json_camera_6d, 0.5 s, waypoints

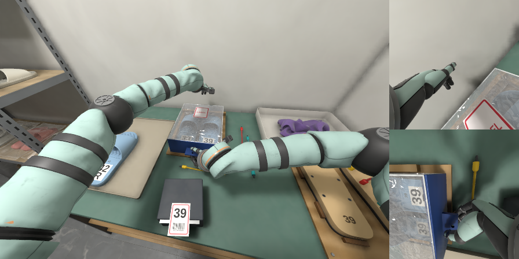R -4 90 510, -52 -36 77, 14 86 50, 20, tips 11 23 104, 17 57 105, 3 55 105. L 41 -158 660, 10 58 81, -25 80 -55, 0, tips 54 -81 67, 19 -67 88, 4 -71 93. Base. Head 11 30. Camera 1300, -4 -74 -67
{"right": {"position": [-0.004, 0.090, 0.510], "rotation": [0.840, -0.368, 0.399, 0.138, 0.856, 0.499], "gripper": 0.020, "thumb": [0.011, 0.023, 0.104], "index": [0.017, 0.057, 0.105], "middle": [0.003, 0.055, 0.105]}, "left": {"position": [0.041, -0.158, 0.660], "rotation": [0.963, 0.148, -0.223, -0.250, 0.798, -0.549], "gripper": 0.000, "thumb": [0.054, -0.081, 0.067], "index": [0.019, -0.067, 0.088], "middle": [0.004, -0.071, 0.093]}, "base": [0.000, 0.000, 0.000], "head": [0.198, 0.523]}

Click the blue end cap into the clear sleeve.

{"right": {"position": [-0.003, 0.090, 0.511], "rotation": [0.840, -0.364, 0.402, 0.139, 0.861, 0.489], "gripper": 0.018, "thumb": [0.012, 0.023, 0.104], "index": [0.018, 0.056, 0.105], "middle": [0.003, 0.055, 0.106]}, "left": {"position": [0.042, -0.158, 0.660], "rotation": [0.963, 0.148, -0.224, -0.251, 0.796, -0.551], "gripper": 0.000, "thumb": [0.056, -0.079, 0.068], "index": [0.020, -0.068, 0.090], "middle": [0.004, -0.070, 0.094]}, "base": [0.000, 0.000, 0.000], "head": [0.197, 0.523]}
